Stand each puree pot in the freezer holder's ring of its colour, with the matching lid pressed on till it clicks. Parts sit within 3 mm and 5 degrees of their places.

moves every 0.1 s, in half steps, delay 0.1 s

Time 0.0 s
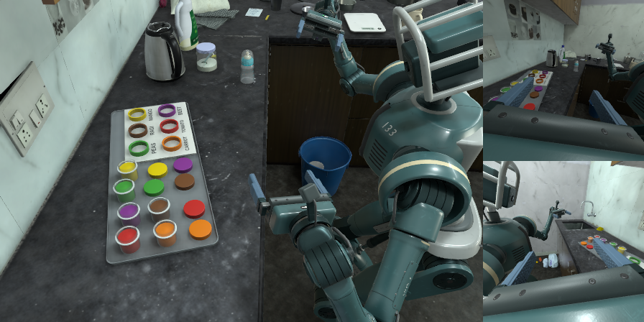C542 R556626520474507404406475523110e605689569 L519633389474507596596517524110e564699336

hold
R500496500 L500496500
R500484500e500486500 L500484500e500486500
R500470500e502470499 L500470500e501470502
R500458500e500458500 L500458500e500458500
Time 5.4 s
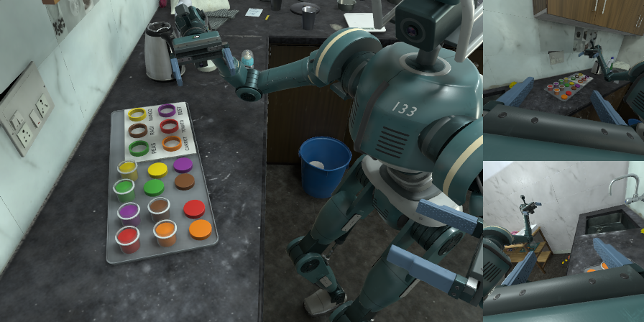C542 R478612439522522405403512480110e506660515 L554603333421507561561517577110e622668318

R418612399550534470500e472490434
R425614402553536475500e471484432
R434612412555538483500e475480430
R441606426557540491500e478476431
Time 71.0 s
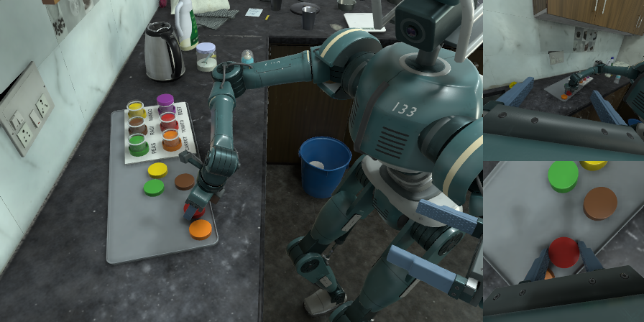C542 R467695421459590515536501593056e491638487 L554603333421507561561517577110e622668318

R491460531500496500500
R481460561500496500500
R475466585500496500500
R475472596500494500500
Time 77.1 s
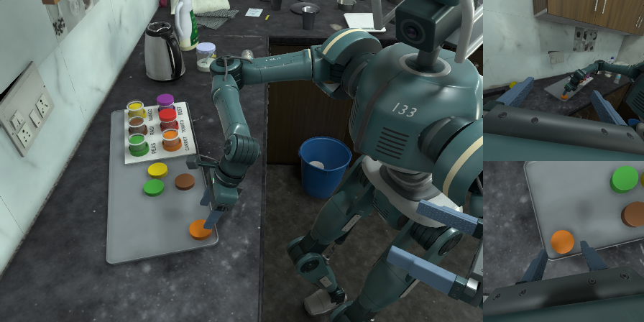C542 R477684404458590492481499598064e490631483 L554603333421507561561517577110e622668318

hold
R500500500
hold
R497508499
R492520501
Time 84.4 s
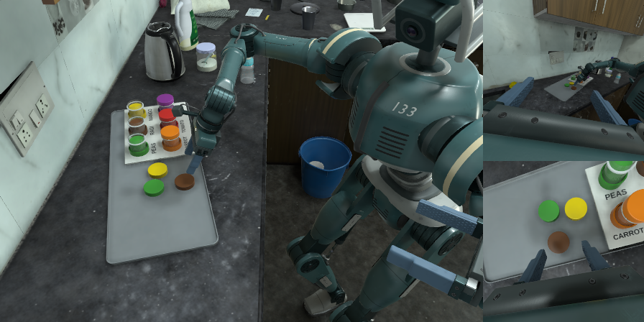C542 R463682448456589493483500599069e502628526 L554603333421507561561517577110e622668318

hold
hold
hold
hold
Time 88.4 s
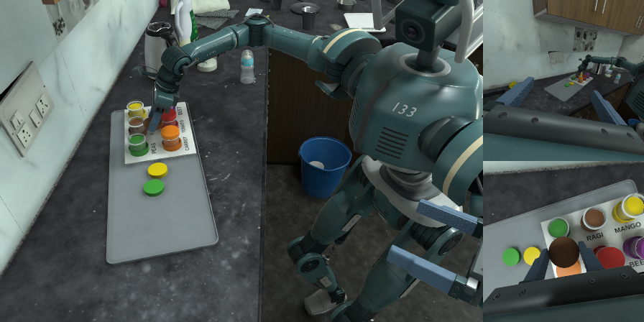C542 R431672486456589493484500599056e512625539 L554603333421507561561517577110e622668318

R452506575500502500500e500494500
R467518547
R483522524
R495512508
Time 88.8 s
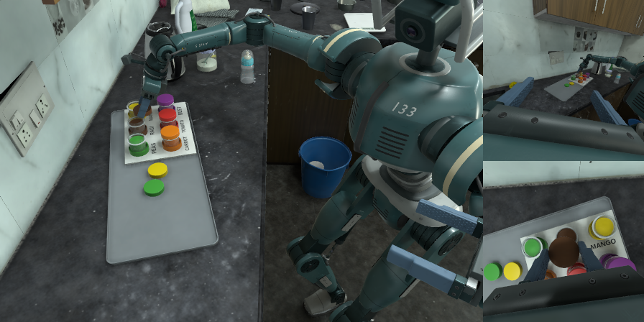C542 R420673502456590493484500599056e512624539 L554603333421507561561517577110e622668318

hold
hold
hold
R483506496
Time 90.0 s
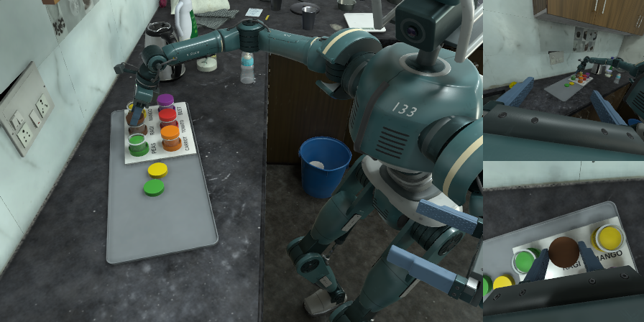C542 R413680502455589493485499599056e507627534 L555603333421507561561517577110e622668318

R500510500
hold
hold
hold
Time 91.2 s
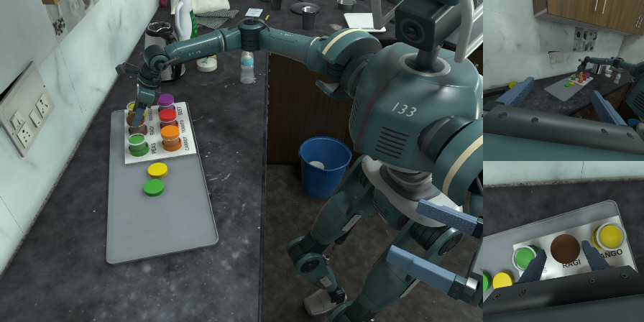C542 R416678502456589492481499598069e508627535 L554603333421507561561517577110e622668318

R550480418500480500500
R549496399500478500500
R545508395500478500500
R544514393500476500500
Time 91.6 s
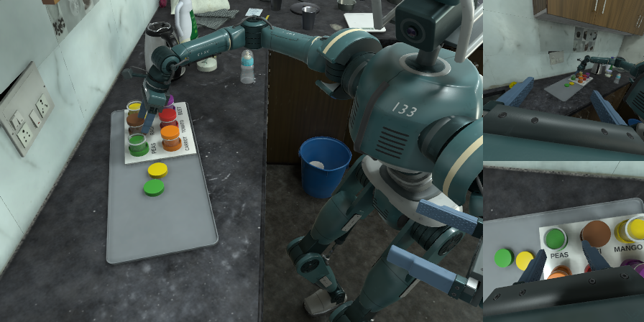C542 R426675484457589486466499594069e510626537 L555603333421507561561517577110e622668318

R544514393498476501500e480502476
R544514393498476501500e478502472
R545516395500476500500e473502463
R542520398500478500500
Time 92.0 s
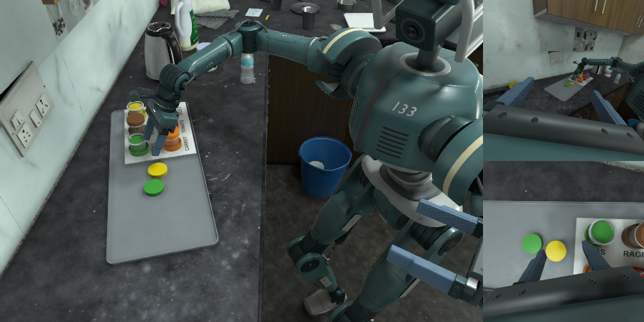C542 R435678460460589478450499587069e506627532 L554603333421507561561517577110e622668318

R533524408500480500500
R517530433498482501500
R504528462498486501500
R499516486500492500500
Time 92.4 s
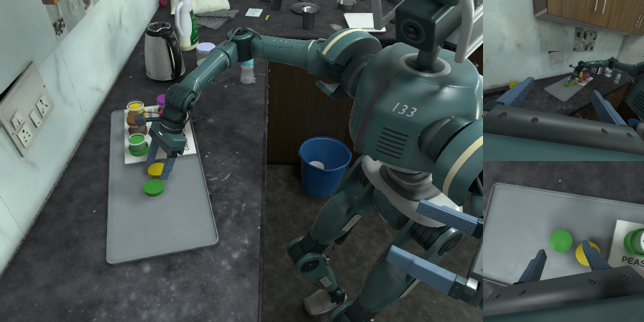C542 R441684443463589472438499579069e500629523 L554603333421507561561517577110e622668318

R499504496
hold
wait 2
R497514497
R491528493
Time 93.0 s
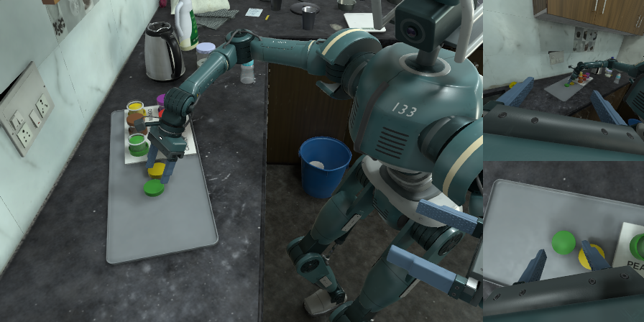C542 R441685442464589471436499577069e500630522 L554603333421507561561517577110e622668318

R487536488
R486538486
R487532490
R491522493
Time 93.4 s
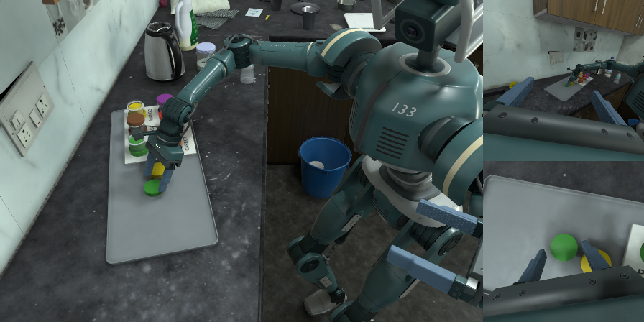C542 R438692440464589472437499577069e498633518 L554603333421507561561517577110e622668318

R495510498
R499504498
hold
hold
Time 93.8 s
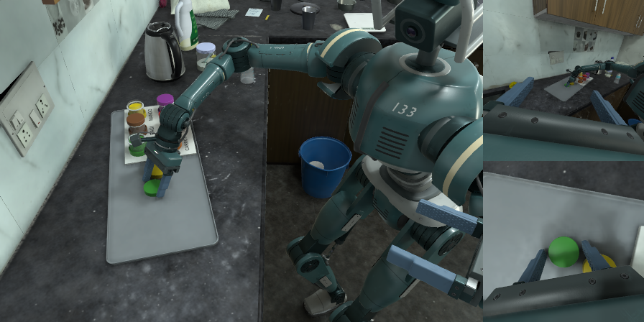C542 R437695439464589471436499577069e498634517 L554603333421507561561517577110e622668318

R500500500497500499497
hold
R501500502500500500500
R500500500502500499497
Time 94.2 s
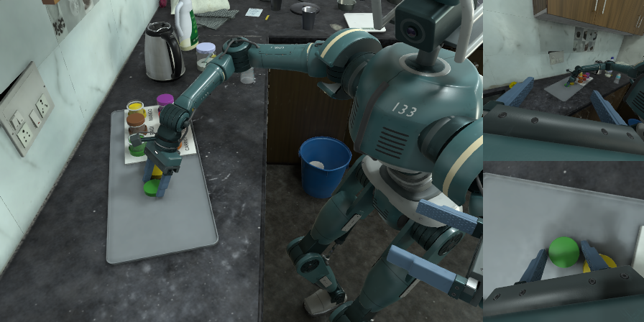C542 R437695439464589470436500577066e498634517 L554603333421507561561517577110e622668318

hold
R500500500500500500497
hold
R500500500500500500497
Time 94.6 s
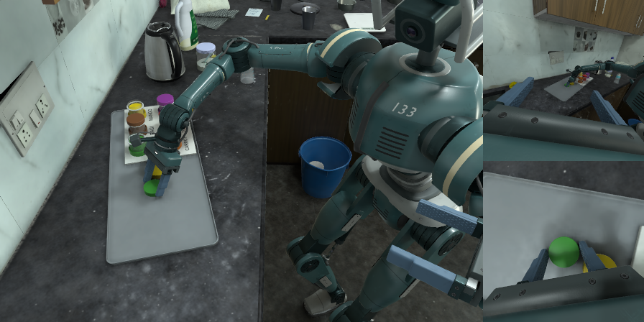C542 R437695439464589471436500577060e498634517 L554603333421507561561517577110e622668318

hold
R500500500500500500497
hold
hold
R500496500500502500500
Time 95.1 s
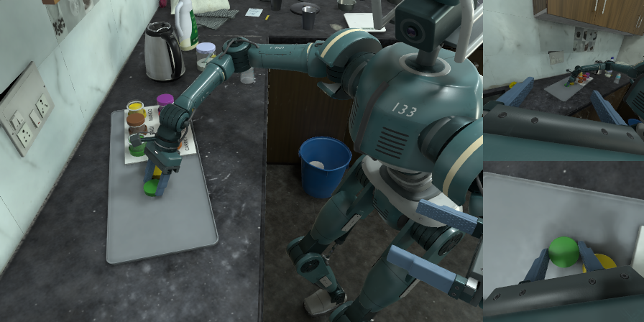C542 R437695439464589471436499577056e498634517 L554603333421507561561517577110e622668318

R498480505500508500500
R493462516500514500500
R486452542500518500500
R479448566500520500500
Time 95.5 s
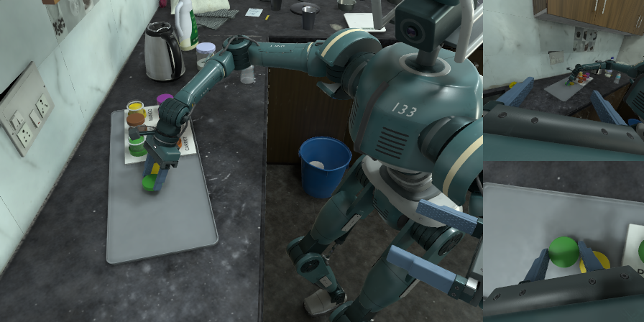C542 R436690441462589474442500582056e498633518 L554603333421507561561517577110e622668318

R474450583500522500500
R475452589500524500500
R474456592500526500500e525474542
R471456591500526500500
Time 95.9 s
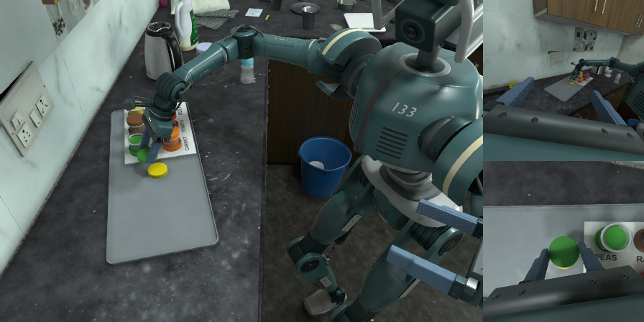C542 R431679460458589480457500590056e502628526 L554603333421507561561517577110e622668318

R473464590500524500500
R476474582500522500500
R483492560500518500500
R490510534500516500500
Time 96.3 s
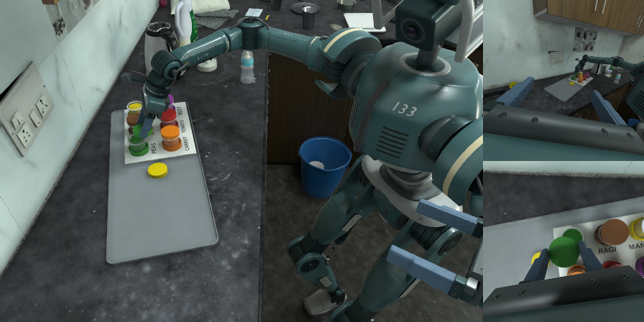C542 R425672478455589488474500596056e507625533 L554603333421507561561517577110e622668318

R494514513
R497506503
hold
hold
R486506497502502499500
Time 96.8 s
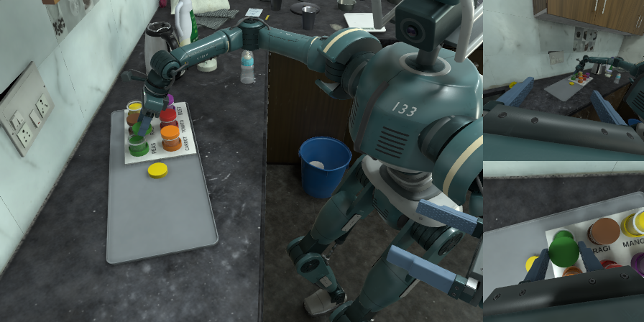C542 R424674481455589490479500598056e507625534 L554603333421507561561517577110e622668318

R470514495
R471520492
R481522496501500502500
R491520499
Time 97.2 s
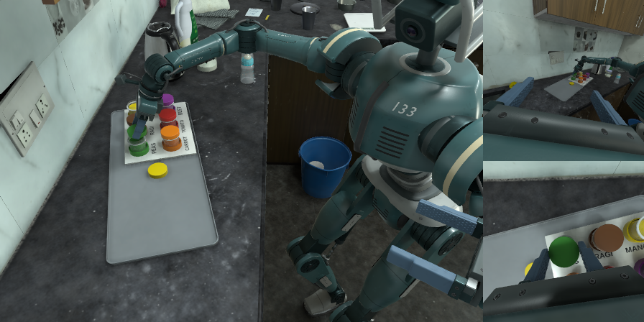C542 R420676480455589491479500598056e505626530 L554603333421507561561517577110e622668318

R497518499
R500516500
R500514500
R500508500
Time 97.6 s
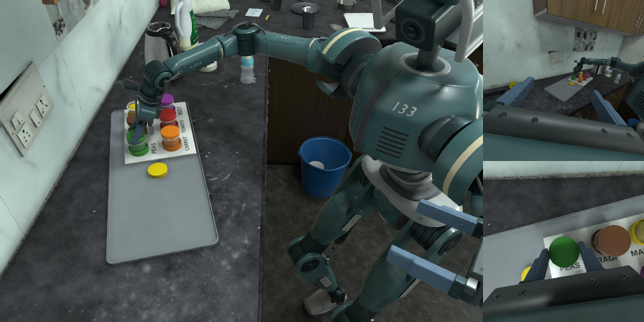C542 R419681480454589491480499598056e504628529 L554603333421507561561517577110e622668318

hold
hold
R500502500500500500513
hold
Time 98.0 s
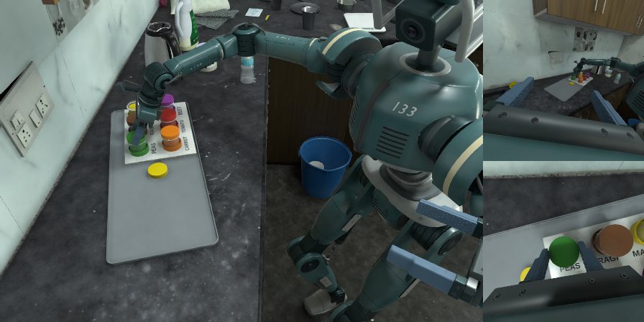C542 R419681480454588491480499598057e504628529 L555603333421507561561517577110e622668318

hold
hold
R500496500
R509482501
R523468498
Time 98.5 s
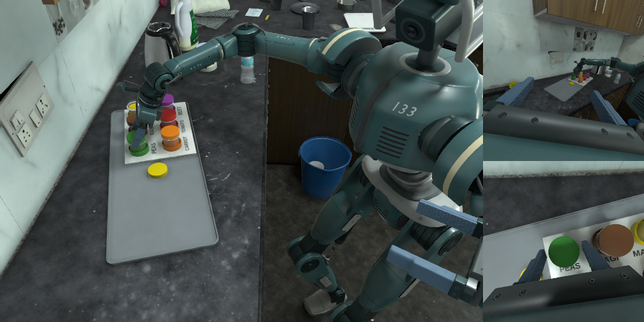C542 R419681480454589491480499598069e504628529 L554603333421507561561517577110e622668318

R544468481
R561480459
R567498442
R567516435
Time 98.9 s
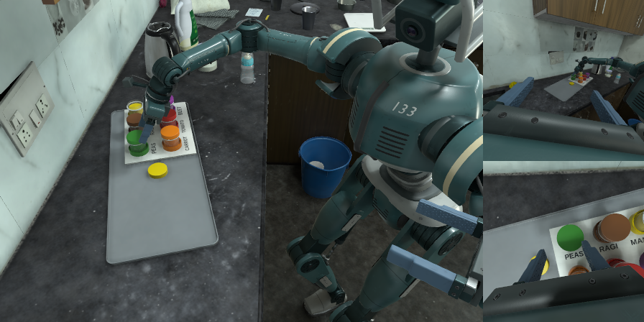C542 R428676475454588491479499598069e507626533 L555603333421507561561517577110e622668318

R562528433500500500500
R551532439501500502500e486504482
R528534457
R508532476
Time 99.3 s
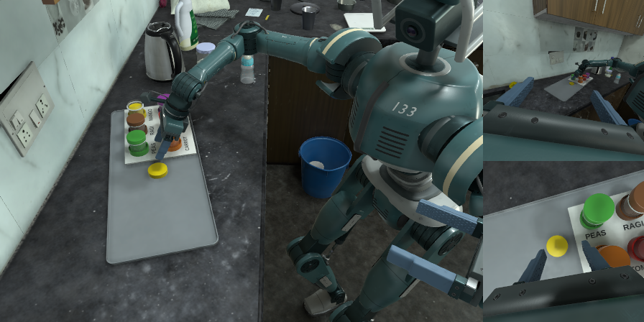C542 R441681462453588491480499598069e505627531 L554603333421507561561517577110e622668318

R501522491
hold
hold
hold
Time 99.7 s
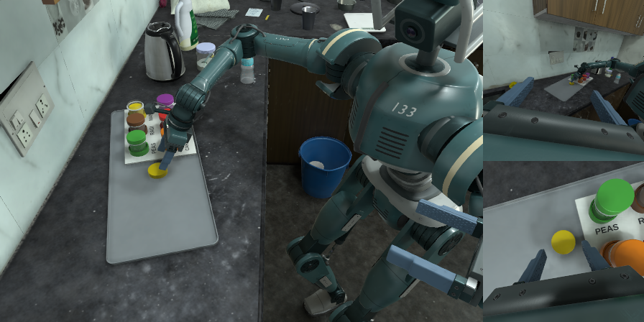C542 R442685458453588491480499598069e504629529 L554603333421507561561517577110e622668318

R491512499
R484526498
R481536496499498498500
R481538495
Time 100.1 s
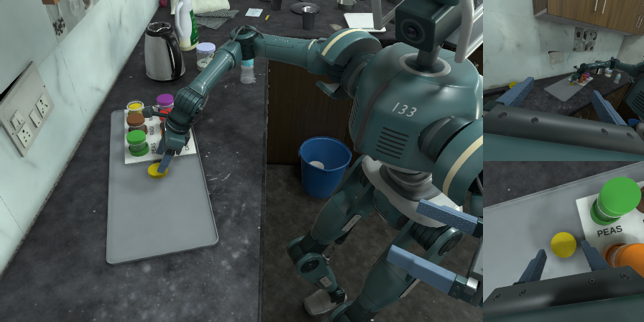C542 R440689458454588491479499598069e503630527 L554603333421507561561517577110e622668318

R483532496
R489522498
R495510498
hold
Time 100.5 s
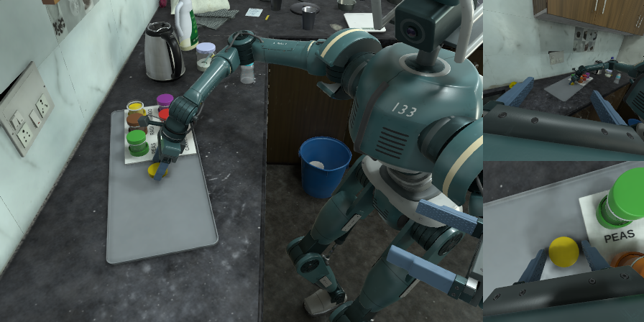C542 R437695457454588490479500598069e502632525 L554603333421507561561517577110e622668318

R500500500
hold
R501500502498500501497
hold
R500500500500500500497
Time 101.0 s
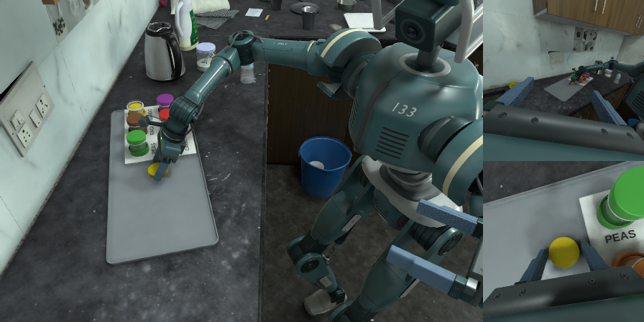C542 R437695457454588490479500598066e502632525 L554603333421507561561517577110e622668318

hold
R500500500500500500497
hold
R500500500500500500497
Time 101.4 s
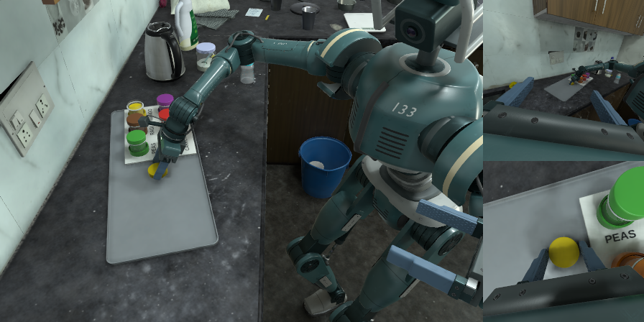C542 R437695457454588490479500598060e502632525 L554603333421507561561517577110e622668318

hold
R500500500500500500497
hold
R500496500
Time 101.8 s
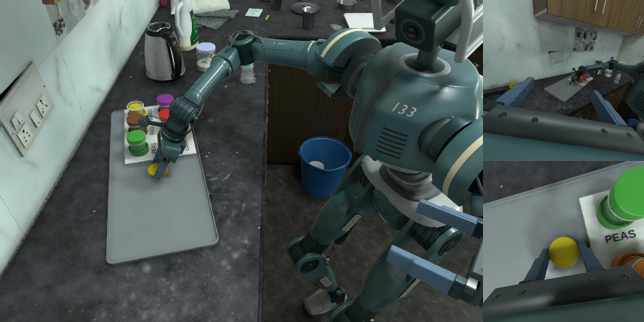C542 R437695457454588490479500598056e502632525 L554603333421507561561517577110e622668318

R500476500500504500500
R499450503500506500500
R493424516500508500500
R488412535500508500500
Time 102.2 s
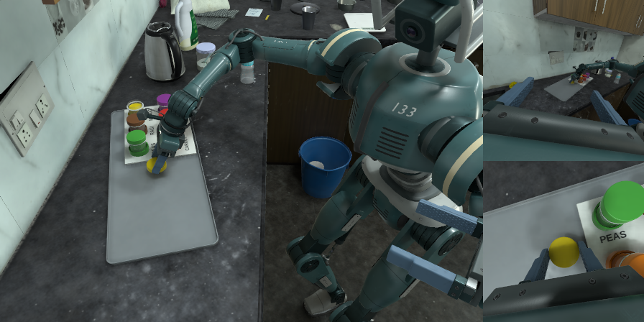C542 R436688458454588491482500598055e502631525 L554603333421507561561517577110e622668318

R478426564500510500500
R470452589500510500500
R463478604499510498500e529482540
R463494609500510500500
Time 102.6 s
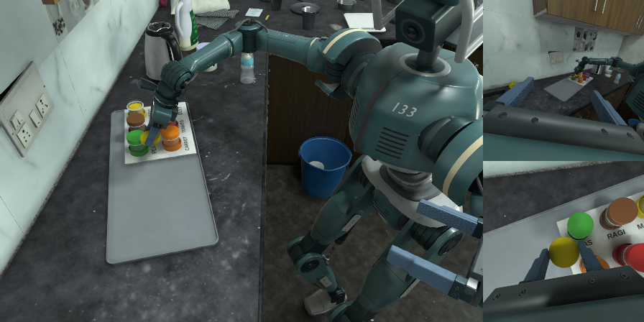C542 R431674473453588494489500599055e506626532 L554603333421507561561517577110e622668318

R464500611500512500500
R464500611500512500500
R463500609500510500500
R463502609500510500500
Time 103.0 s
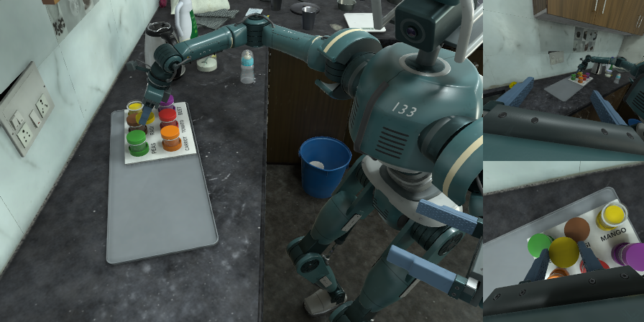C542 R423674497453588498497500600055e511625538 L554603333421507561561517577110e622668318

R464500606500510500500
R466500601500510500500
R473500579500508500500
R481500555503506501500
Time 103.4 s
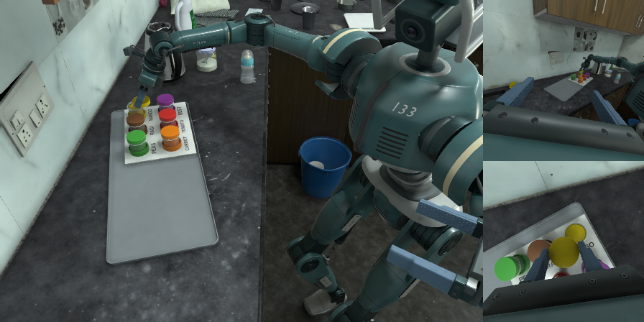C542 R416674520454589501504501600055e513625540 L554603333421507561561517577110e622668318

R491498527503504501500
R497500510
hold
hold
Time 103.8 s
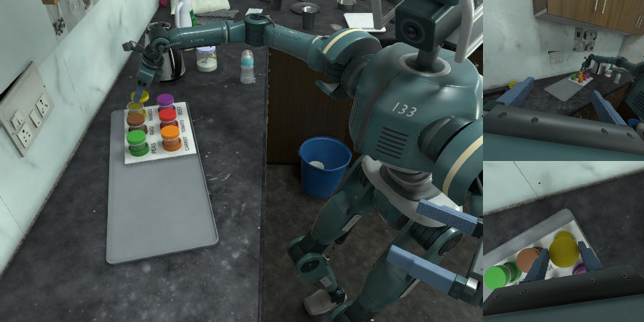C542 R414674525453588503507500600055e513625540 L554603333421507561561517577110e622668318

R485506499
R470514501
R470520501500502500500
R481522501
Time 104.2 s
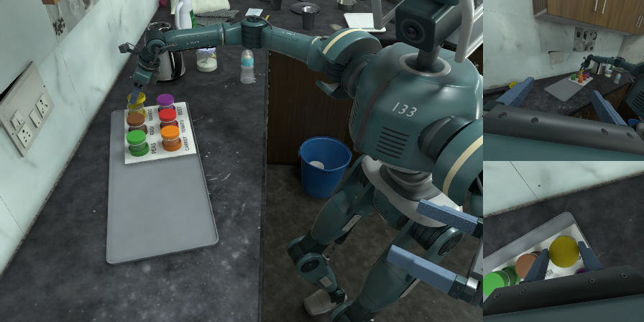C542 R410676525453588503507500600055e510626537 L554603333421507561561517577110e622668318

R492520501
R497518499
R498516501
R500514500
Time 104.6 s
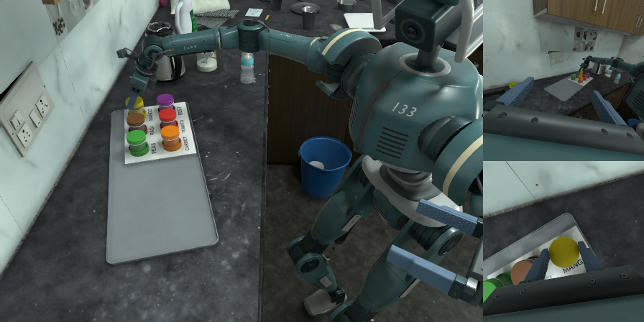C542 R408679525453588504507500600056e508627534 L555603333421507561561517577110e622668318

R500514500
hold
hold
R500502500500500500508
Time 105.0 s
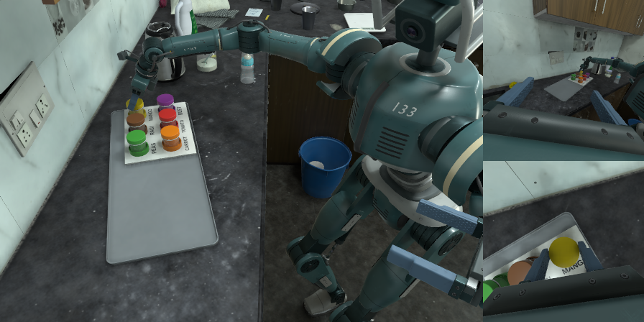C542 R408681525453588504507500600055e508628534 L555603333421507561561517577110e622668318

hold
hold
hold
R500492500500504500500
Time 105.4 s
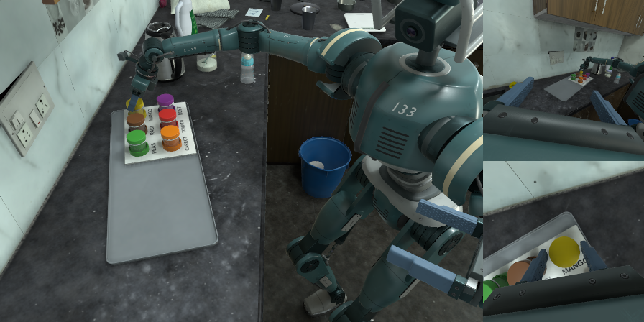C542 R408681525453588504507500600063e508628534 L554603333421507561561517577110e622668318

R498478501501512502500
R496470501499520503500
R494470502500524504500
R494478502501520504500
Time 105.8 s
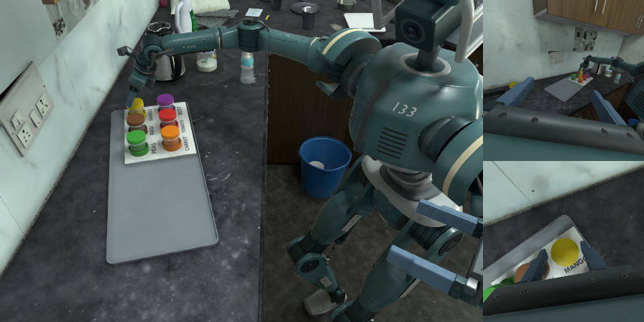C542 R407677525452588508518500598063e508627534 L555603333421507561561517577110e622668318

R498490501
hold
R500500500500500500500
hold
R500502500500500500464
R498506501
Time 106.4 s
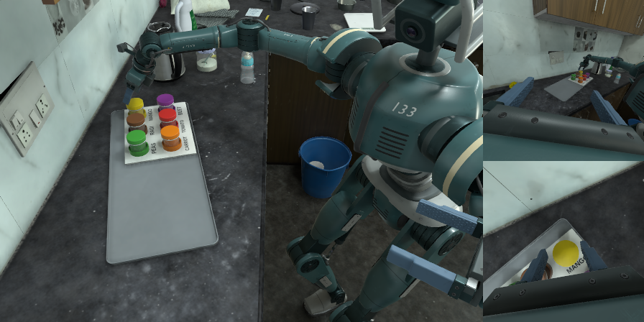C542 R407675526452587512524500597063e507626533 L554603333421507561561517577110e622668318

R498510501
R500512500
R500518500
R500524500
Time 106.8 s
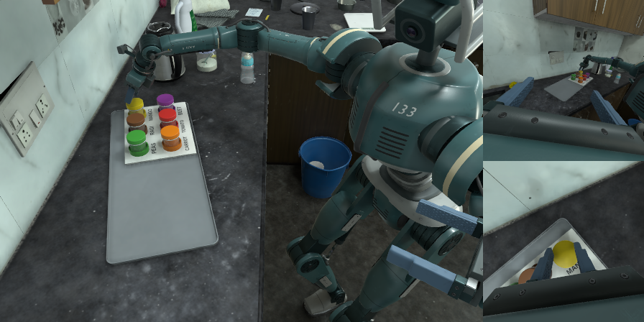C542 R407676526452587512524500597036e507627533 L554603333421507561561517577110e622668318

R500532500
R500538500e501506497
R500544500e496504495
R500546500
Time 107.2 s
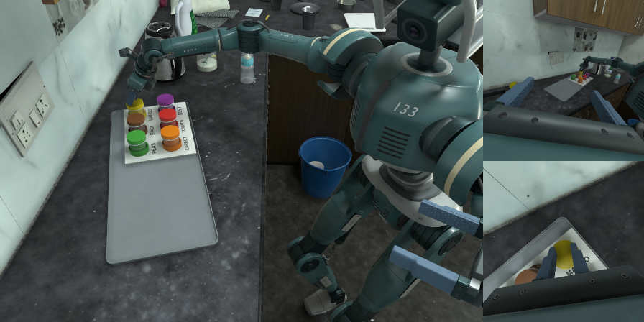C542 R407679526450586512525501597028e507627533 L555603332421507561561517577110e622668318

R500532500
R500508500
R503490490500498494500
R506480472499496496500
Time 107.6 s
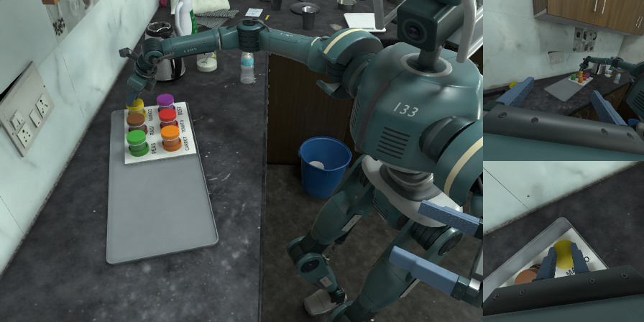C542 R407679526451586513524500597028e507627533 L555603332421507561561517577110e622668318

R513478446499492498500
R519488422500486500500
R519500415500484500500
R519508422499486498500
